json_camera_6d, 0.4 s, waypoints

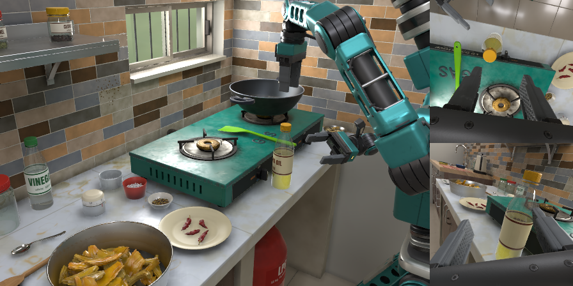R 324 19 1232, -92 7 -38, -31 -70 64, 86. L 215 -168 1132, -1 92 39, -57 31 -76, 56. Camera 1428, 1 -92 -39
{"right": {"position": [0.324, 0.019, 1.232], "rotation": [0.220, -0.709, -0.671, -0.312, -0.702, 0.640], "gripper": 0.086}, "left": {"position": [0.215, -0.168, 1.132], "rotation": [0.821, 0.231, -0.522, -0.570, 0.313, -0.759], "gripper": 0.056}}

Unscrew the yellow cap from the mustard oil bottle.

{"right": {"position": [0.313, 0.037, 1.235], "rotation": [0.117, -0.805, -0.582, 0.027, -0.583, 0.812], "gripper": 0.086}, "left": {"position": [0.221, -0.112, 1.179], "rotation": [0.822, 0.230, -0.521, -0.570, 0.314, -0.760], "gripper": 0.056}}
